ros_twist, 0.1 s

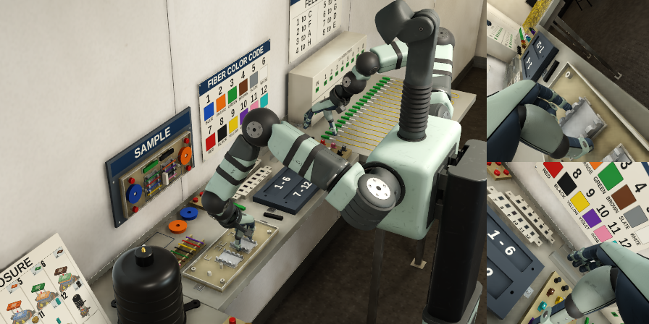R 428 -291 178, 0 1 -100, 100 0 0, 81, tips 13 -10 103, 18 89 104, 3 90 105, -11 90 102. L 442 144 23, 2 -1 -100, 0 100 -1, 30, tips 11 -10 105, 12 -66 105, 5 -38 52, -8 -36 47. Base. Camera -364 1410 1194, 46 -72 -52, -85 -52 -2

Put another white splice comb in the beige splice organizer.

right_twist: {linear: {x: 0.000, y: 0.000, z: 0.000}, angular: {x: 0.00, y: 0.00, z: 0.00}}
right_gripper: {position: 0.081}
right_thumb: {thumb_x: 0.000, thumb_y: 0.000, thumb_z: 0.000}
right_index: {index_x: 0.000, index_y: 0.000, index_z: 0.000}
right_middle: {middle_x: 0.000, middle_y: 0.000, middle_z: 0.000}
right_ring: {ring_x: 0.000, ring_y: 0.000, ring_z: 0.000}
left_twist: {linear: {x: 0.000, y: 0.000, z: 0.000}, angular: {x: 0.00, y: 0.00, z: 0.00}}
left_gripper: {position: 0.037}
left_thumb: {thumb_x: 0.000, thumb_y: -0.014, thumb_z: 0.000}
left_index: {index_x: 0.010, index_y: -0.011, index_z: 0.000}
left_middle: {middle_x: 0.000, middle_y: 0.000, middle_z: 0.020}
left_ring: {ring_x: 0.000, ring_y: 0.000, ring_z: 0.010}
cmd_vel: {linear: {x: 0.000, y: 0.000}, angular: {z: 0.00}}
